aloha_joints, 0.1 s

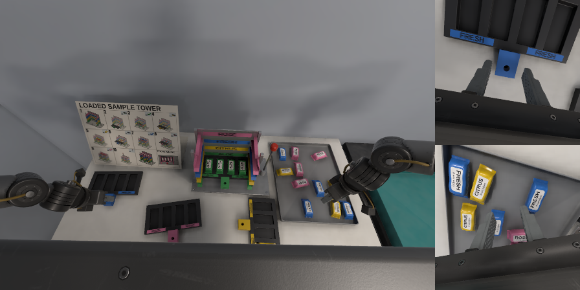R joints 74 64 -116 114 -55 -21 109, 346 -421 93, -1 0 -100, -43 90 1, 40. L joints 56 74 -111 112 -24 -32 111, 340 461 50, 26 0 -96, 2 -100 1, 50. Torso joints 937. Base. Head 1 56. Camera 121 1 771, 56 1 -83, 2 -100 0
[0.972, 1.293, -1.935, 1.957, -0.422, -0.563, 1.935, 0.45, 1.296, 1.122, -2.019, 1.991, -0.968, -0.363, 1.904, 0.37, 0.937, 0.000, 0.000, 0.000, 0.017, 0.976]

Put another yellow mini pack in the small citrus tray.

[0.973, 1.293, -1.934, 1.957, -0.424, -0.562, 1.936, 0.45, 1.277, 1.115, -2.013, 1.762, -0.897, -0.249, 1.967, 0.37, 0.937, 0.000, 0.000, 0.000, 0.016, 0.976]
